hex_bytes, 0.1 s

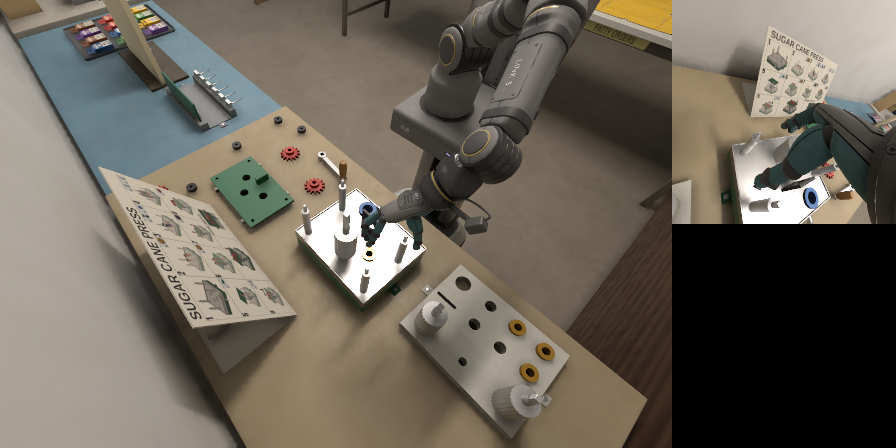R 99 488 281, -3 98 -19, -99 -1 13, 74, tips 13 -5 104, 17 80 107, 4 84 106. Base. Camera 718, 0 83 55, 100 1 0

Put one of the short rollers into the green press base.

8CE7238CB8287996DF130800800800800800800800800800800800800
